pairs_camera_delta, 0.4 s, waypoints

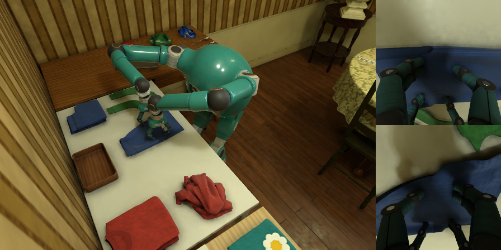R -207 -16 1347, 6 75 66, 85 -39 36, 55, tips 0 -37 145, 12 35 146, -12 35 147. L -152 52 1277, -4 65 76, -85 38 -37, 55, tips 0 37 145, 12 -36 146, -12 -36 146. Base. Camera 958, -1 -71 -71

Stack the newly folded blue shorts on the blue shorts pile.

R: position x=+0 y=+3 z=+3 rotation rx=+0.0 ry=-0.1 rz=+0.1 grip=-22 thumb thumb_x=+0 thumb_y=+7 thumb_z=+0 index index_x=+0 index_y=-5 index_z=+1 middle middle_x=+0 middle_y=-7 middle_z=+0 | L: position x=+0 y=+2 z=+2 rotation rx=+0.0 ry=+0.0 rz=+0.1 grip=-14 thumb thumb_x=+0 thumb_y=-8 thumb_z=+0 index index_x=+0 index_y=+6 index_z=+0 middle middle_x=+0 middle_y=+8 middle_z=+0 | base forward=+0 left=+0 turn_left=+0.0
